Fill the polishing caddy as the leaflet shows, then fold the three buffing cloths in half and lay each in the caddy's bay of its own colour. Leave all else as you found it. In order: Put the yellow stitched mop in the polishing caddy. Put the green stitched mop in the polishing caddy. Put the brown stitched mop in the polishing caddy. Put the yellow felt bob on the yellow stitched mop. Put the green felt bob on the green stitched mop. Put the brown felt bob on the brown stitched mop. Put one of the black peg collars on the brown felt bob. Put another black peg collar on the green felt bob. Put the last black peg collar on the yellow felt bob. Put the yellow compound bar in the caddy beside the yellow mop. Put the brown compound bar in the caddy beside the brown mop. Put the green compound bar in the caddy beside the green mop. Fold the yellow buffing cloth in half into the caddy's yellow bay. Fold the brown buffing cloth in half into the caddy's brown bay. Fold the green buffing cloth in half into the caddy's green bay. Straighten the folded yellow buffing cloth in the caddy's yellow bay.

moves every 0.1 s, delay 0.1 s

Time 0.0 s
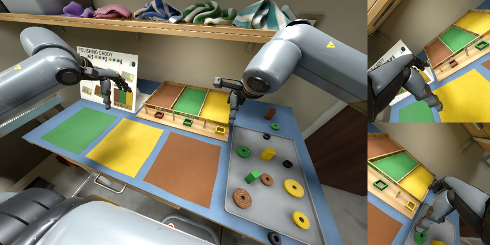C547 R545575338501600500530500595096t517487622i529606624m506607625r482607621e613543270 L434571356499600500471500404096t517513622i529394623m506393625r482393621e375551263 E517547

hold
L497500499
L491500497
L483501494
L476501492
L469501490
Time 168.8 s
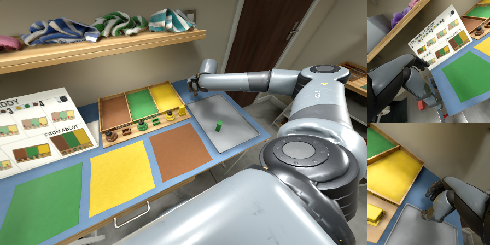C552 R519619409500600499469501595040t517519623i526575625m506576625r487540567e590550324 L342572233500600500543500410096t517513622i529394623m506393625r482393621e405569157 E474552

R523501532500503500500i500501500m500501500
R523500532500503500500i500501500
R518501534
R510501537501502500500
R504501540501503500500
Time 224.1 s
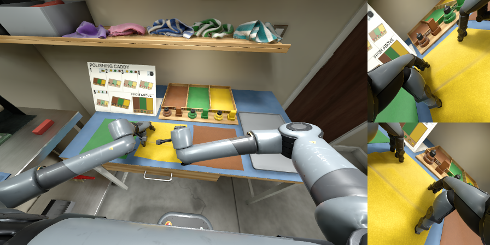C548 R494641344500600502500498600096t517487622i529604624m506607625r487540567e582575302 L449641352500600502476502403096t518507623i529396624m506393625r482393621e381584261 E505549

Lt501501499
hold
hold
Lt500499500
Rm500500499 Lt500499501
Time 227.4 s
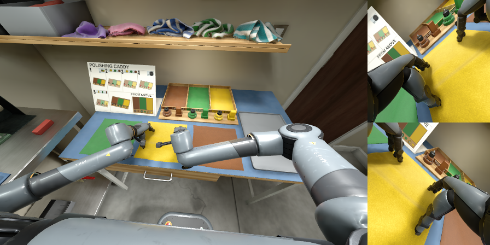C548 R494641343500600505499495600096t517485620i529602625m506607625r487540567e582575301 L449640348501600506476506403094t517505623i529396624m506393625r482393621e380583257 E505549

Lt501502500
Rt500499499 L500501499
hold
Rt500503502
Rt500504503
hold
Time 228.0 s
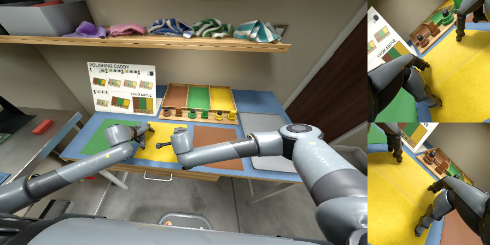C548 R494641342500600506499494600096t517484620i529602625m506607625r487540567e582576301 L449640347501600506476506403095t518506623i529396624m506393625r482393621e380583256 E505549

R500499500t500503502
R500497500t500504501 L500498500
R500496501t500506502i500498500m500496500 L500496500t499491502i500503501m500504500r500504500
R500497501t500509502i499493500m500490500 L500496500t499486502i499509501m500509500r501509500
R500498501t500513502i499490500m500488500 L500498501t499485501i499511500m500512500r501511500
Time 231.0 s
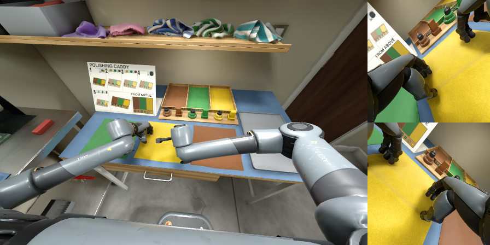C548 R494640345500600501499499600043t517517623i526577624m506577625r487540567e582575301 L449640350500600501477501403043t517483624i526424625m506423624r485423621e381583260 E505549

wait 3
R500500500
R500501500 L500501500
R500502500 L500502500
R500502500 L500502500
L500502500
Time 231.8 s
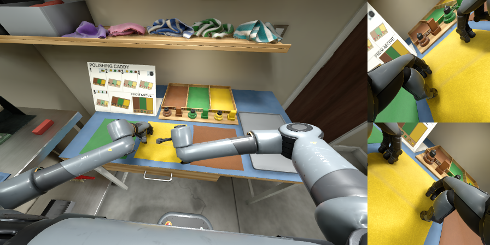C548 R494640345500600501499499600043t517517623i526577624m506577625r487540567e582575301 L449640350500600501477501403043t517483624i526424625m506423624r485423621e381584260 E505549

L500503500
hold
R500503500t500499500
L500502500t500501500
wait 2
Rt500504501i500497501m500496500 Lt500496500i500504500m500504500r500504500
R500502500t500505500i500496500m500495500 Lt500495500i500505500m500505500r500505500
Ri500495500m500495500 Li500505500m500505500r500505500
Rt500505500i499494500m500495500 Lt501495500i500505500m500505500r500505500
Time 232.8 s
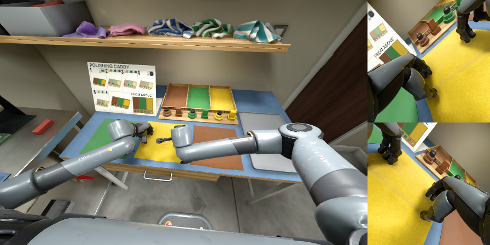C548 R494640345500600501499499600039t517518624i526574625m506573625r487540567e582575302 L449640350500600501477501403038t516482624i526427625m506427624r485427621e381584260 E505549

Rm500495500 Li500505500m500505500r500505500
Rt500505500i500495500m500495500 Lt501494500i500505500m500505500r500505500
R501502501t501506500i499494500m500495500 Li500505500m500505500r500505500
Rt501507500i499494500m500495500 Lt500498500i500505500m500505500r500505500
Rt501507500i499494500m500495500 Li500505500m500505500r500505500
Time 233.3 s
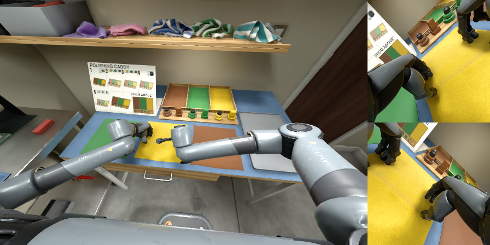C548 R494640345500600501499499600031t516519624i525567625m506566625r487540567e582575302 L449640350500600501477501403030t516481624i525434625m506434624r486433621e381584261 E505549

Rt501503500i499494500m500495500 Li500505500m500505500r500506500
Rt501502499i499494500m500494500 Li500505500m500505500r500506500
Ri499494500m500494500 Li500505500m500505500r501506500
R500502502t500503499i499494500m500494500 Li500505500m500505500r501506500
Ri499493500m500494500 Li499505500m500505500r501506500
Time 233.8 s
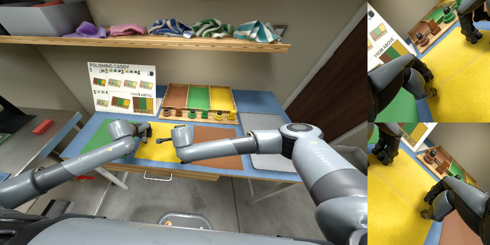C548 R494640345500600501499499600021t517519624i524557625m506557625r487540567e582575301 L449640350500600501477501403023t516482624i524442625m506442625r487443621e381584260 E505549

Ri499493499m500494500 Li499506500m500505500r501506500
Ri499493498m500494499 Li499506500m500505500r501506500
Rt500504500i500497499m500498499 L499501500i499506499m500505500r500505499
Rt501508499i500497499m500497498r500500499 Lm500505500
R501502500t501510498i500497499m500497498r500500497 L500502501t501488499i500503499m500501499
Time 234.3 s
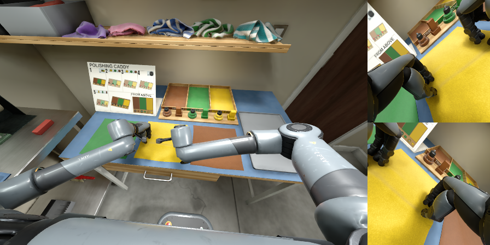C548 R494640345500600501499499600010t516523624i524549624m506551624r487540567e582575301 L449640350500600501477501403015t516481624i524450625m506450625r487452621e381584260 E505549

R501502501t501509499 Lt501485498i500504499m500501499
Rt500502500i500502501m500501501r500500499 Lm500501499
R500500501t500504501i500501501m500499502r500500502 L500500501t501489498i500503499m500502499
Rt500503500m500500501r500500502 Lt500494499i500502499m500502499
Rt500508499i500497499m500497499r500500498 Lm500502500
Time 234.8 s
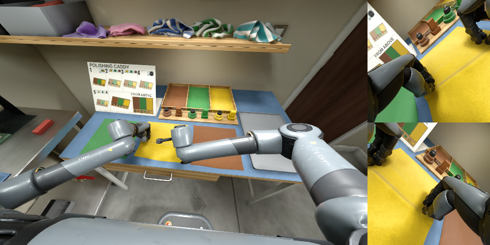C548 R494640345500600501499499600003t517529624i524548624m506549625r487540566e582575301 L449640350500600501477501403000t517468623i523455623m506452624r487452621e381584260 E505549

R500501500t500508498i500497499m500497498 Lm500502500
Ri500497499r500500497
Rt501505499m500498499r500500497
Rr500500497
L500501500
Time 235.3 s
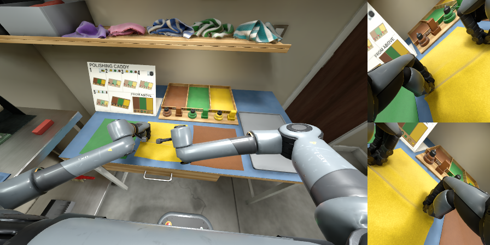C548 R494640345500600501499499600000t517534623i523546623m506546623r487540562e582575301 L449640350500600501477501403000t517466622i523454623m506454624r487452621e381584260 E505549

R500501500t501505499m500499500r500501498 Li500498500m500497500r500496500
R500502500r500501498 L500502500
L500502500i500503499m500501500r500501500
Rr500501498 L500503501
L500503501
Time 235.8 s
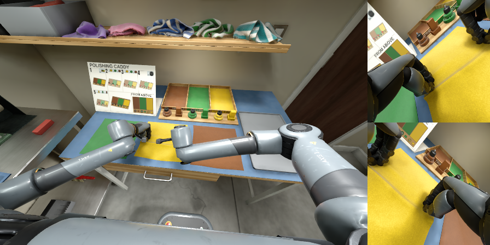C548 R494640345500600501499499600000t517535623i523546623m506545623r487541559e582575301 L449641350500600502477502403000t517465622i523453623m506452624r487451621e381584260 E505549

R500502501
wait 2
L500502500
L500502501
R500502502 L500502502
R500502503 L500503503
R500502503 L500503504
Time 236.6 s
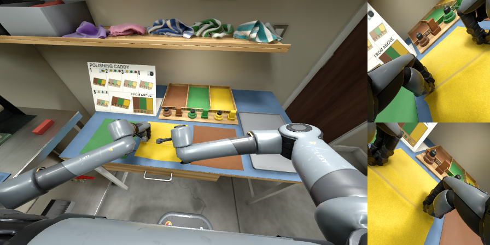C548 R494640345500600501499499600000t516534623i523546623m506545623r487542558e582575301 L449641351500600501477501403000t517467623i523454623m506454623r487453620e381584261 E505549

R500502503 L500502504
R500502504 L499502504
L500502504
R501502503 L500502504
R501502503 L500502504
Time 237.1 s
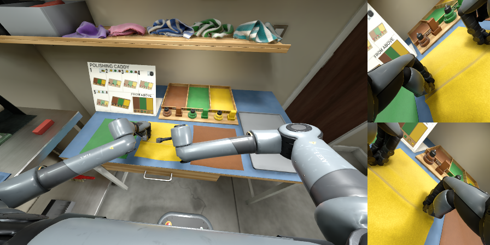C548 R494640346500600501499499600000t516534623i523546623m506545623r487542558e582575302 L450641352500600501477501403000t516467623i523455623m506455623r487453620e382585262 E505549

R501502504 L500502504
L500502504
R500502503 L500502504
hold
Rm500499500 L499502502
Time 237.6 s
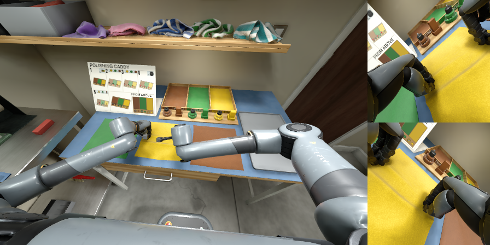C548 R494640347500600501499499600000t517534623i523546623m506545623r487542558e582575302 L450641354500600501477501403000t517467623i523455623m506455623r487453620e382585263 E505549

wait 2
R501500502t501508498i500497499m500498499 L500500501t501494499i500503499
R501497502t502514495i500494497m500496497r500500501 L500497501t501488497i500506498m500502499
R500495501t502518494i499492496m500494496r500501500 L500495501t502484495i499509496m500504498
R500494499t502517494i499491496m500494496 L500494500t502484494
R500494499r500501499 L500493499
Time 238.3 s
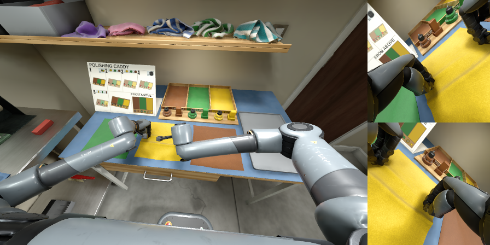C549 R494639347500600501499499600000t516537622i523547624m506544623r486543558e582574301 L450639353500600501477501403000t516464622i523455623m506456623r487453620e382584262 E505549

R500494499r500500499 L500494499
R500494500i500494497m500498497 L500494500
R500494500r500500499 L500494500t503485495i500505497m500499499r500496500
R500494500 L500494500i500505497
R500495499t501507497i500498498m500500499r500501498 L500494499t502488496i500504497m500499499
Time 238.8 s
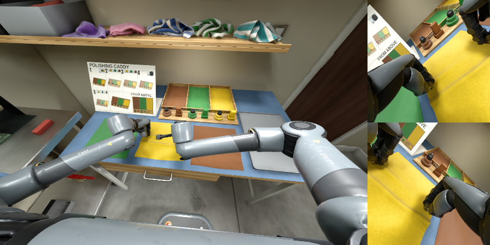C549 R494635346500600501499499600000t516539622i524548624m506546622r486543556e583573301 L449636353500600501477501403000t516463622i523454623m506454623r487450620e381583263 E505549

R499495499t500498500i500501500m500504502r500501498 L500494499t501497499i500499500m500498501
R499495500t500497500i500502500r500500501 L500495499t501502500i500496501m500497501
R500496500r500498503 Lt501502500i500495501
Rr500498504 Lt501501500
Rt501507498i500496499m500497498r500499504 Li500496501
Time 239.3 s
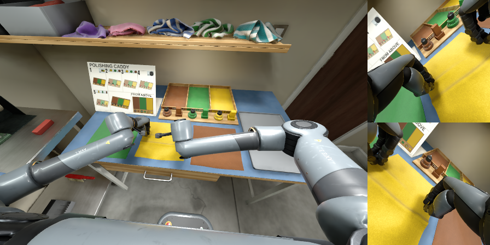C548 R494633346500600501499499600000t516536622i524551624m506549624r487542558e583573302 L449634353500600501477501403000t516466622i523454623m506451624r487449620e381582263 E505549

Rt502514495i499493497m500494496r500500501 Lt501496499i500498500
Rt500497502i501509501m500510501r500499506 Lt501493498i500497500m500501499r500499501
Rt500489502i502518502m500517502 Lt500506502i501483504m500487503r499486504
R500501500t500484502i502518501m500521502r500499506 Lt500527504i504460505m500467506r497466505
Rt500482501i502517500m500520501 Lt500545501i505446501m500448502r496455501
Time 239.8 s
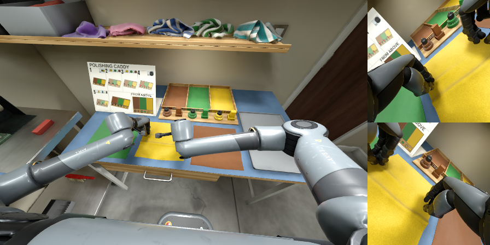C548 R494633346500600501499499600011t517533623i525561625m506560624r487541564e583573302 L449634353500600501477501403005t516467623i524447626m506444625r486441623e381582263 E505549

R500501499t500482500i502517499m500518500 L500501499t501538498m500460499r497465498
Rt500482500i502519500m500518500 Lt501524496i503474495m500478497
R500501499t500481500i502519500m500518500 Lt501510497m500489497r499488497
Rt500481500i502518500m500518500 L500501499
R500501500t501484500i501514501m500518500
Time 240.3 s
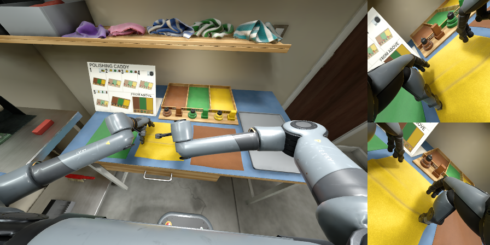C548 R494634346500600501499499600068t517505624i527589625m506589625r487540566e583573302 L449634353500600501477501403096t517512622i529395624m506395626r482396622e381582262 E505549

R500501500t500485498i501511499m500515499
R500501499i501506499
R500501499501500500500i501506499m500504500 L500501499
L500501499501500500500
hold
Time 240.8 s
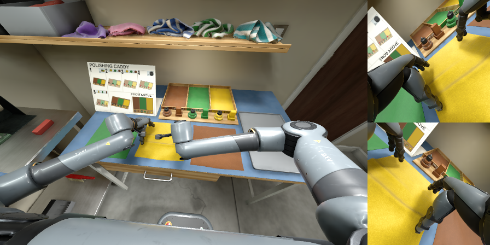C548 R494634346500600502499498600096t516487622i529606623m506607625r487540566e583573301 L449635352500600502477502403096t517513622i529394623m506393625r482394621e381582262 E505549

R500501499 L500501499
hold
hold
R500501500
L500501499
R500501499
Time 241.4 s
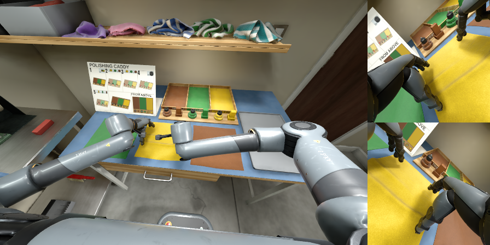C548 R494635346500600502499498600096t516487622i529605624m506607625r487540566e583574301 L449635352500600502477502403096t517513622i529394623m506393625r482394621e381582261 E505549

hold
R500501499
L500501499
hold
R500501500501500500500
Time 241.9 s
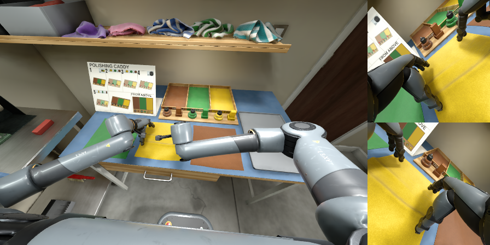C548 R494635346500600502499498600096t516487622i529605624m506607625r487540566e583574301 L449635352500600502477502403096t517513622i529394623m506393625r482394621e381582261 E505549

L500501500501500500500
R500501499 L500501499
hold
hold
R500501500 L500501500
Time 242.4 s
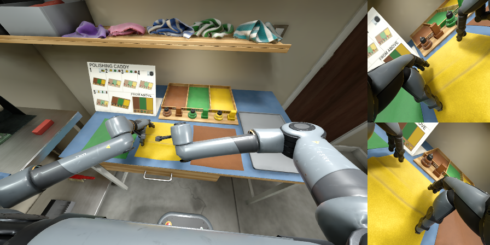C548 R494636345500600503499497600096t516487622i529605624m506607625r487540566e583574301 L449636352500600503477503403096t517513622i529394623m506393625r482394621e381582261 E505549

L500501499
hold
R501500499 L500500499
R501501499 L500501499
hold
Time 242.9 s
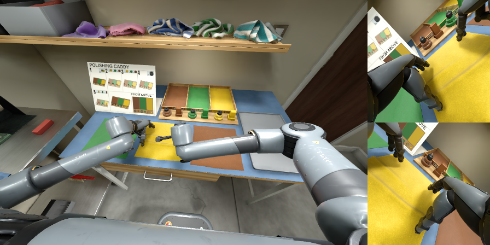C548 R494636345500600503499497600096t516487622i529605624m506607625r487540566e583575301 L449636351500600503477503403096t517513622i529394623m506393625r482394621e381583260 E505549

R500501500501500500500
L500501500
L500501499501501500500
R500501499 L500501499
R500504499e499498501 L500503500
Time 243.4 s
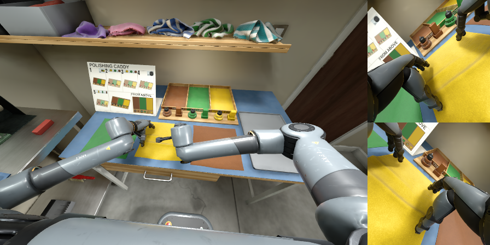C548 R494637345500600504499496600096t516487622i529605624m506607625r487540566e583575301 L449637351500600504476504403096t517513622i529394623m506393625r482394621e381583260 E505549

R500506500 L500506500
R500507500 L500508500
R500507500 L500507500
hold
hold
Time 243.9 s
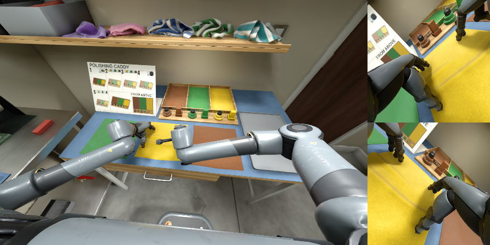C548 R494640345500600504499496600096t516487622i529605624m506607625r487540566e582575301 L449640351500600504476504403096t517513622i529394623m506393625r482394621e381584259 E505549

hold
R500501500 L500500500
R500502500 L500502500
R500503500 L500503500
R500504500 L501504500
R500504500t501500500 L501504500
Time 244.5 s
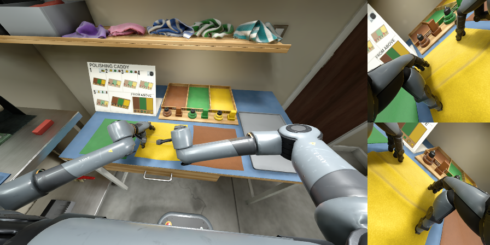C548 R494641345500600504499496600096t516487622i529605624m506607625r487540566e582576301 L449641351500600504476504403096t517513622i529394623m506393625r482394621e381585259 E505549

R500505499 L500504500
hold
hold
Rt502501501
hold
Lt502499500
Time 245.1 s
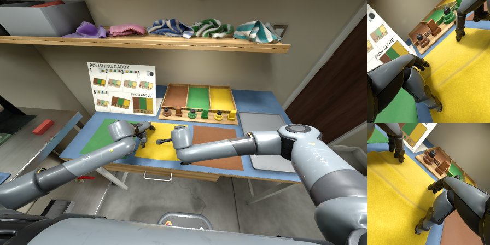C548 R494641346500600503499497600096t516487622i529605624m506607625r487540566e582576301 L449641351500600503476503403096t516514621i529394623m506393625r482394621e382585260 E505549

Lt502498500
hold
hold
L500504500t502497501
Rm500500499 Lt502496501m500501500
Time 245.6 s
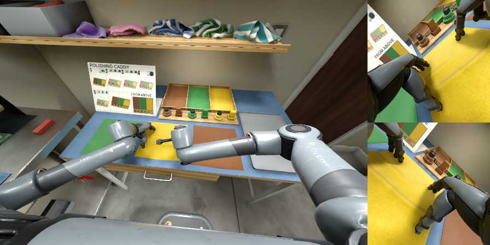C548 R494641346500600503499497600096t516487622i529605624m506607624r487540566e582576301 L449641351500600503476503403096t517513621i529394623m506392624r482394621e382585260 E505549

Lt502494502
Rt502500500 Lt503493502
Lt503492502
Rm500500501 Lt503493502m500501500
R500504500
L500504501501499499500t502495501
Rt503499500 Lt502496501m500501500
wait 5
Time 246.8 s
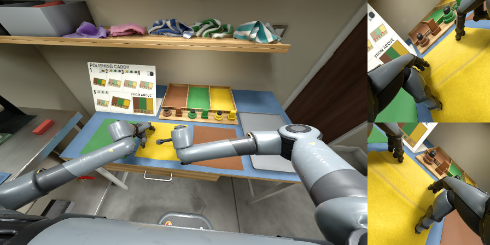C548 R494641346500600503499497600096t517487622i529605624m506607625r487540566e582576301 L449641351500600503476503403096t517512621i529394623m506393624r482394621e382585260 E505549

Rt503500499
Rt503501500i500500501m500499499 Lt502492502i500502501m500504501r500502500
Lt502495501m500502501r500501500
R500504500500500500500t502502501 L501503501t502491502i500503501m500506500r500503500
Rt501502501i500499500m500498500 L501503501500500500500t502494501m500504500r500501500
Rt500504502i500498501 Lt502492502i500502501m500506500r500503500
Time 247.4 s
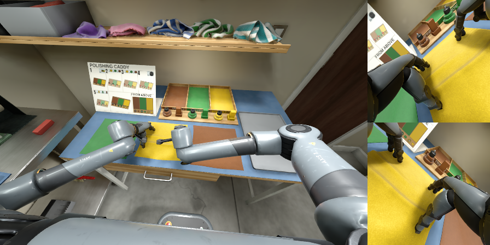C548 R494641346500600503499497600096t517488622i529604624m506606624r487540566e582576301 L449641351500600503476503403096t517510622i529397624m506397624r482396621e382585260 E505549

Rm500496501 L500503501t502494501
R500503500500500500500i500498501 Lt501493502i500502500m500505500r500503500
Rm500497501 Li500502500
Rt500514503i500494501m500493501r500500499 Lt501492503i500502500m500505501r500503500
Rt500528505i499487503m500486501r500500497 L500504501499499500500t501491503i500500499m500504501
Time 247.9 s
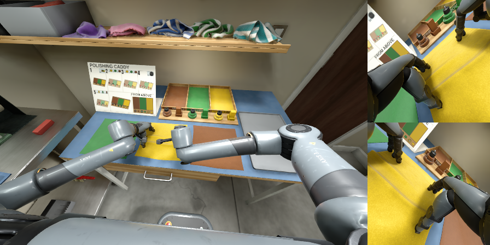C548 R494641346500600503499497600096t517488622i529602625m506605624r487540566e582576301 L449641351500600503476503403091t517509622i528402626m506401624r483399621e382585260 E505549

Rt501543504i499481503m500479501 Lt500491503i501495498m500504500r500499500
Rt502545501i499481501m500479499r500500497 Lt500494501i500498498m500502500r500502500
R502506503500501499500t503537498i499485499r500500497 L500504501i500499498
R502506504500501499500t503529496i500492498m500493499 Lt500496500m500501500r500504500
R502505505t503523494i500492496m500491498r500500497 L500505502
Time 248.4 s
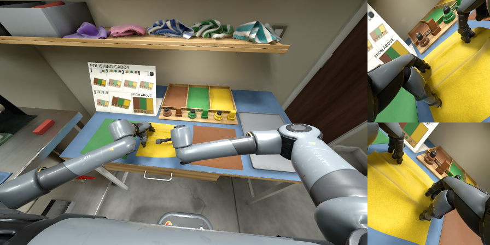C548 R493640345500600501499499600043t516519626i526577626m506580624r487540561e582576302 L449641352499600502477502403086t517507623i528404625m506404625r483403621e382585262 E505549

R502505505501500500500t502511495i500497497m500496499 Lt500498501i500498500m500501500r500503500
Rt501514495i499485497m500484498r500501497 L499504501499500500500t500486502i500504501m500504500r500505500
Rt500505499i499490500m500488500 Lt500476502i499510501m500506500
Rt500501500i499493500m500492500r500501498 Lt501470501i499514501m500508500r500503500
Rt500494502i500500501m500500501r500501499 Lm500507500
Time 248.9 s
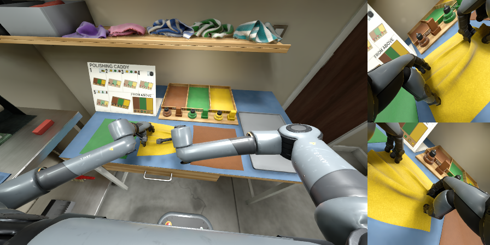C548 R494641345500600502499498600012t517536621i525565624m506565623r487541558e582576301 L449641351499600501477501403076t516501624i528409626m506407624r483408621e382585261 E505549

Ri500499500m500501501r500501500 Li500506500m500505500r500503500
Rt500497501r500500502 Lt501485499m500503500r500505500
Rt501509498i499493499m500495499r500499503 Lt502474496i499510499m500507499r500505500
R500503501t502522492i499487496m500489496r500499502 L500505502t503463492i499517498m500510499r500505500
R500504501t504532485i499482493m500484493r500500499 L500504502t504463490i499519496m500513498r501507500
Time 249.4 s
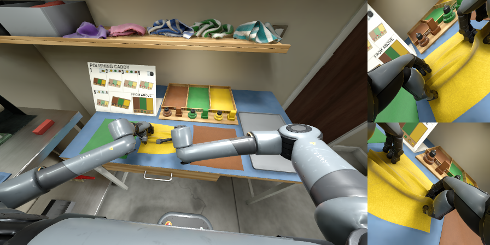C548 R494641345500600502499498600004t518540620i525560624m506561622r487541560e582576301 L449641351499600501477501403037t517474622i526421625m506419624r484414621e382585261 E505549

Ri499484494m500486495 Lt503475491i498521495m500516498r501511500
Rt503521489r500501498 Lt500495499i499514497m500513499r501515500
Rt503521489r500501498 Lt499507504i500504500m500508500r501515500
R500504500t503521489i499483494m500491496 L500502500t498512505i500499501m500503501r501512500
Rt503522489m500490496 L500503500t498511505i500498502r501508500
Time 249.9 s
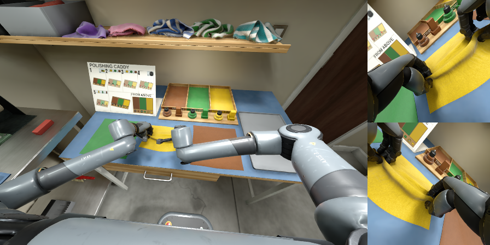C548 R494641345500600502499498600000t518546618i525559623m506555621r486542557e582576301 L450641351500600502477502403004t519457618i525437622m506435622r486432621e382585261 E505549

Ri499482493 Lt498515504i500494502m500496502r500502500
R500504500t503523488m500489495 L499504500t499517503i501487502m500489502r499490500
R500501501500500500500i498481493 L500501501500500500500t499525502i502479501m500482501r499486500
Rt503523487 Lt500528502i502477501m500479501r499489500
Rt503524487i498480492m500489494 Lt500525500m500485500r499491499
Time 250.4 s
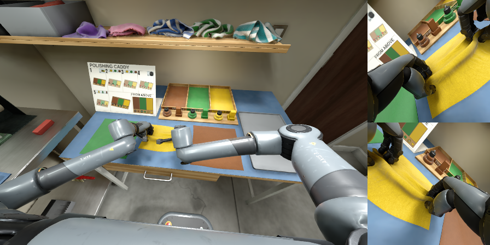C548 R494641345500600503499497600000t518545619i525558624m506554622r486543557e582576301 L450641352500600503477502403046t517481623i527418625m506419625r485424622e382585261 E505549

Rm500488494 Lt500520499i500499500m500498500
Lt500515499i499505500m500504500
Rt504525487 Li499506500m500506500
Ri498480492 Lt500505500
Lt499502500
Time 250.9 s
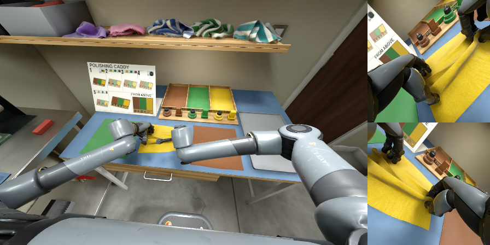C548 R494640345500600503499497600000t518545620i525558625m506554622r486543557e582576301 L450641352499600502477502403061t517497623i527419625m506418625r484419621e382585261 E505549

Rt504526486m500488493 Lt499500500
Ri498479491m500487493 Lt499498500
L499503500t500497500
Lt500495500m500501500
L499504500t500494500
Rt504527485 Lt500493501
Lt500491501
Lt500490501
Lt500489500
L499504502t500489500m500501500
L499503502t500488500
Lt500487500
Lt500487499
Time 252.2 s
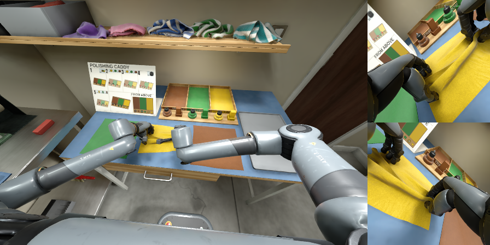C548 R494640346500600503499497600000t518545620i525558625m506554622r486543557e582576301 L450641351499600501477501403056t516491624i527419625m506419625r484419621e382585261 E505549

hold
Lt501488499
Lm500499500
hold
Lt501492499
hold
Lt501494500
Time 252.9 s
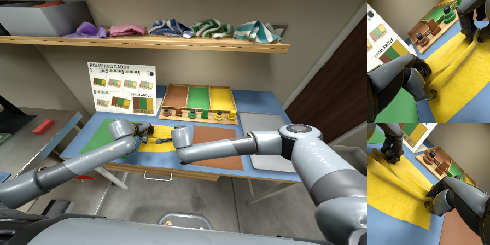C548 R494640346500600503499497600000t518545620i525558625m506554622r486543557e582576301 L449641351499600502477501403049t516485623i527419625m506419625r484419621e382585261 E505549

hold
Lt502496500
L500503502
Lt502497500
hold
Lt502497500
Lt502498500
hold
Lt502499500
hold
hold
Lt501499500
Lt501500500
hold
hold
L500504500
Lt502501500
hold
hold
Lt501501501
L500503500t501502501
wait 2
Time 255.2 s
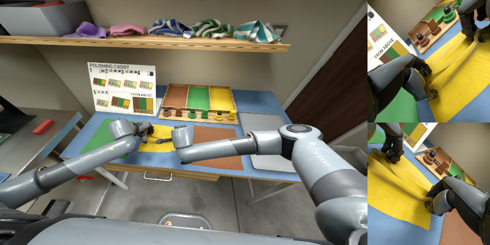C548 R494640345500600503499497600000t518545620i525558625m506554622r486543557e582576301 L449640352499600502477502403051t517486624i527419625m506419625r484419621e382585261 E505549

L500504500
Lt501503500
hold
hold
hold
L500503500t501503501
Lt501504501
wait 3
Lt502504500
hold
Lt501504499
hold
Lt501505499
hold
hold
L500500501
Lt501504501
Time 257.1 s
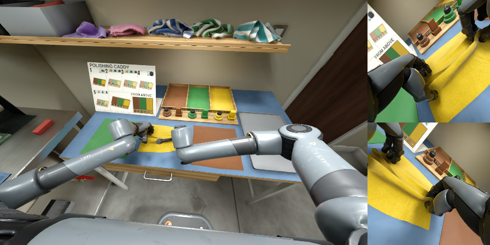C548 R494640345500600503499497600000t518545620i525558625m506554622r486543557e582576301 L449641352499600502477502403053t517488623i527419625m506419625r484419621e382585261 E505549

hold
Lt499498501
L500501500t499497500
L500502499t499497500
L500503500t499497500
Lt499497500
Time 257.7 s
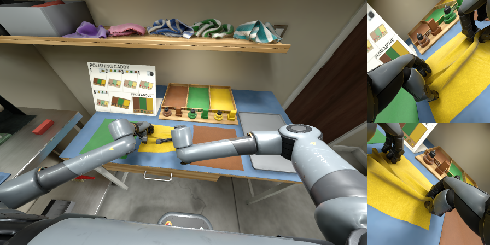C548 R494640345500600503499497600000t518545620i525558625m506554622r486543557e582576301 L450641352500600502477502403054t517489624i527419625m506419625r484419621e382585261 E505549

hold
Lt500496500
hold
L499503501
Lt500495500
hold
hold
Lt500495500
Lt500494500
hold
hold
hold
Lt500494499
hold
hold
L500503501t500494500
hold
hold
Lt501495500
hold
hold
hold
hold
hold
Lt502495500
hold
hold
Lt502496500
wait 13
Lt502497501
hold
hold
hold
